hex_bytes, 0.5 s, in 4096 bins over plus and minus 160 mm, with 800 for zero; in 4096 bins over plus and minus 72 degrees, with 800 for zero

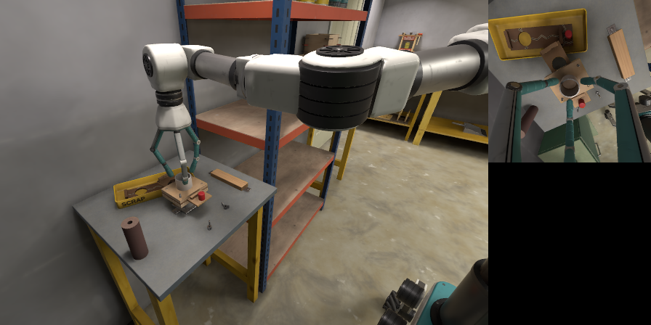R -172 367 545, 1 100 0, 99 -1 -12, 53, tips 0 -33 199, 28 16 199, -28 17 200. Base. Camera 476, 0 51 86, 100 0 0

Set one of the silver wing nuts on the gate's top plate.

7D2AAE7618058064BCD3980084E8007BF7D67F38557C87F3800800800
